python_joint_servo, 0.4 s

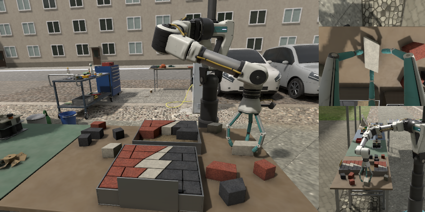R joints 77 39 -103 89 -100 69 -75, 506 -145 39, 0 0 -100, 60 -80 0, 75, tips 0 -39 199, 37 21 200, -44 25 199. Torso joints 473. Base. Camera 1026 -657 404, -92 26 -28, 28 96 -2
arm.servo_j([1.352, 0.689, -1.800, 1.547, -1.750, 1.203, -1.303])
arm.gripper.move(0.075)
arm.move_thumb(0.000, -0.039, 0.199)
arm.move_index(0.037, 0.021, 0.200)
arm.move_middle(-0.044, 0.025, 0.199)
torso.move(0.473)
base.move(0.000, 0.000, 0.000)

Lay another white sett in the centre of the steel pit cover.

arm.gripper.move(0.064)
arm.move_thumb(0.000, -0.030, 0.199)
arm.move_index(0.029, 0.017, 0.200)
arm.move_middle(-0.043, 0.025, 0.199)
